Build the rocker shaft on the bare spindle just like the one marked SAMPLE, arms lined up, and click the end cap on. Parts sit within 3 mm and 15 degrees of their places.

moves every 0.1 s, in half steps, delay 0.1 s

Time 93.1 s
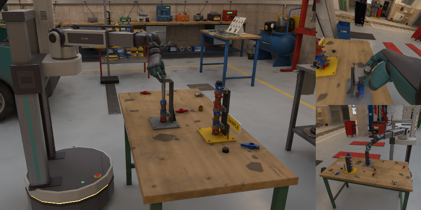C520 R507595614538591485465500406027t516526622i524567623m506568623r492529564l483531556e472551658

R503570500
R501580499t501521493
R500574500
R500562500
R500544500
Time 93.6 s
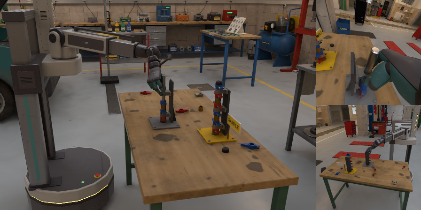C520 R507614614538591485465500406027t515526622i524567623m506568623r492529564l483531556e472567658

R500530500
R500514500
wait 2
R503506500t501511497i499494499m500496499
Rt499500500i499500500m500501500r500500499
Rt500499500i500501500r500500499
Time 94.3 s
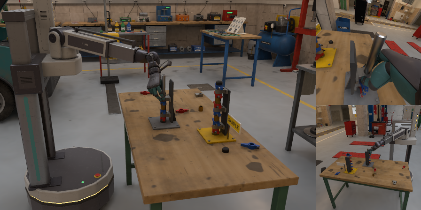C520 R507620614539591485465500406027t515526621i524567623m506568623r492529564l483531556e472572658

Rm500501500r499500500
Rt500500499i500501500m500501500r499500500
Rt500499500i500501500m500501500r500500499
Rt500497500i500503500m500503500r501500500
hold
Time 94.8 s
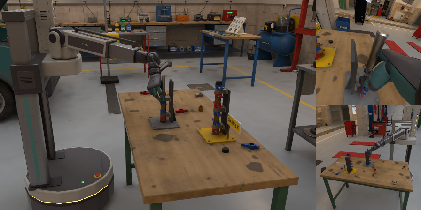C520 R507621614538591486465500406032t515523621i524570623m506570623r492529564l483531556e472573658

Rm500503500r500500503l500500502
Ri500502500r499499505l500500506
R500490500r499501509l500499507
R500474500l499501506
R497464503l500501504
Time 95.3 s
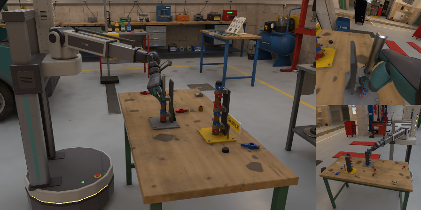C520 R507619614538591486465500406038t515521622i524573623m506574623r492529572l483530563e472572658

R493462507r499502504l500502507
R475466515r499502504
R454470524i499501500
R446476533
R456482538
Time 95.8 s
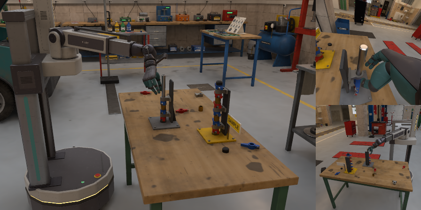C520 R500610617538591486465500406038t515521622i524574623m506574623r491532578l482532570e466564661

R480492543500498500500
R506504554499496499500
R526516563499494499500l500500501
R535526568500494497500
R534530558500494497500
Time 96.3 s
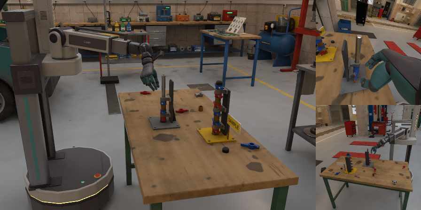C520 R499610631540591486468499405039t515521622i523574623m506574623r491532579l482532570e460563672

R531528545500494497500
R530530535500492497500
R532540535500492497500
R544554541500490497500
R553570546499488496500
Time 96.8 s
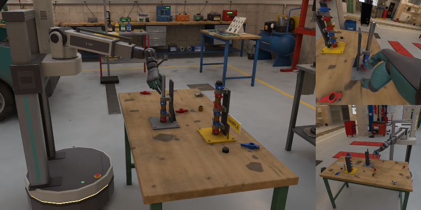C520 R507620643543589488474500403039t515521622i523574623m506574623r491532579l482532570e465571682

R562580549499486493500
R560582548500484494500
R552572542500486494500
R540554531499490496500
R527534521500494497500
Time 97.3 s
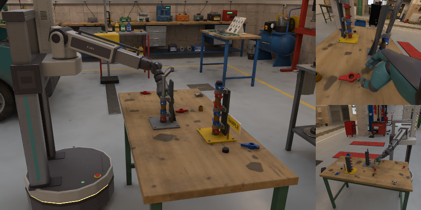C520 R522640655549587493486500401039t515521622i523574623m506574623r491532579l482532570e474589690

R512514508
R503504503
hold
R500500500
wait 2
R500498497
hold
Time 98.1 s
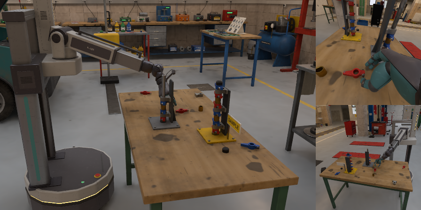C520 R524643657550587494488500401039t515521622i523574623m506574623r491532579l482532570e477593691

hold
hold
R521510494t500497500i500504500m500504500
R542520489
R546532488
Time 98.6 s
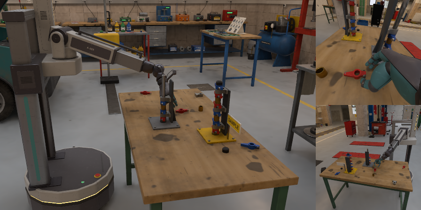C520 R527644656550587494488500401042t515519622i523576623m506576623r491532579l482532570e478594691

R539540489
R524540494
R510534499
R501520501
R500508500
